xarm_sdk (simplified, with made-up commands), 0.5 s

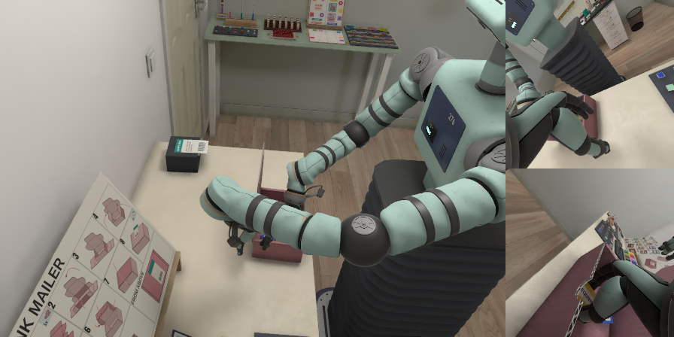R 399 33 20, 13 2 -99, 11 99 3, 40, tips 14 11 104, 18 64 105, 3 64 106. L 504 195 167, 10 6 -99, 87 48 12, 51, tips 12 -8 105, 18 -71 106, 3 -71 106. Base. Camera 521 780 907, 0 -77 -64, -100 -5 6
right.set_servo_cartesian([399.4, 33.3, 19.8, 178.0, 7.3, 173.4])
right.set_gripper_position(423)
right.move_thumb(13.6, 11.5, 104.5)
right.move_index(17.5, 64.4, 105.1)
right.move_middle(3.1, 64.0, 105.6)
left.set_servo_cartesian([504.3, 194.9, 167.0, 173.1, -0.1, 118.8])
left.set_gripper_position(538)
left.move_thumb(12.3, -7.5, 104.7)
left.move_index(17.6, -70.8, 105.6)
left.move_middle(3.0, -71.4, 105.6)
base.move(0.0, 0.0, 0.0)

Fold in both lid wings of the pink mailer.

right.set_servo_cartesian([399.4, 33.2, 34.0, 178.0, 7.3, 173.4])
right.set_gripper_position(550)
right.move_thumb(13.0, 6.1, 104.5)
right.move_index(17.6, 71.0, 105.1)
right.move_middle(3.1, 71.7, 105.6)
left.set_servo_cartesian([504.2, 194.9, 167.0, 173.1, -0.2, 118.8])
left.set_gripper_position(548)
left.move_thumb(12.4, -6.8, 104.7)
left.move_index(17.6, -71.2, 105.5)
left.move_middle(3.0, -71.9, 105.6)
base.move(0.1, 0.0, 0.0)
